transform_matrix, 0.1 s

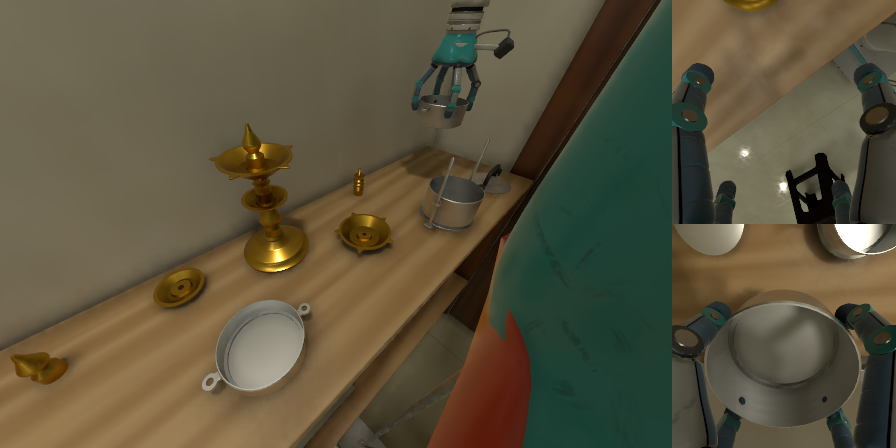R 334 -648 191, 0 -1 -100, 80 60 -1, 103, tips 0 -60 124, 58 0 123, 0 57 124, -58 0 124. L 251 382 167, -1 0 -100, 0 -100 0, 126, tips 0 73 123, 73 0 123, 0 -73 123, -73 0 123. Base. Head -48 41. Camera 132 -63 323, 50 -56 -66, -74 -67 0
right matrix: -0.602 0.799 -0.004 0.334 0.799 0.602 -0.013 -0.648 -0.007 -0.011 -1.000 0.191; gripper: 0.103; thumb: 0.000 -0.060 0.124; index: 0.058 0.000 0.123; middle: 0.000 0.057 0.124; ring: -0.058 0.000 0.124
left matrix: 1.000 0.000 -0.009 0.251 0.000 -1.000 -0.003 0.382 -0.009 0.003 -1.000 0.167; gripper: 0.126; thumb: 0.000 0.073 0.123; index: 0.073 0.000 0.123; middle: 0.000 -0.073 0.123; ring: -0.073 0.000 0.123
base: 0.000 0.000 0.000
head: -0.838 0.715

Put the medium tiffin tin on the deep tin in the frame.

right matrix: -0.595 0.804 -0.004 0.301 0.804 0.595 0.000 -0.613 0.002 -0.004 -1.000 0.213; gripper: 0.088; thumb: 0.000 -0.051 0.126; index: 0.038 0.000 0.123; middle: 0.000 0.041 0.125; ring: -0.039 0.000 0.124
left matrix: 1.000 0.000 -0.009 0.251 0.000 -1.000 -0.004 0.382 -0.009 0.004 -1.000 0.167
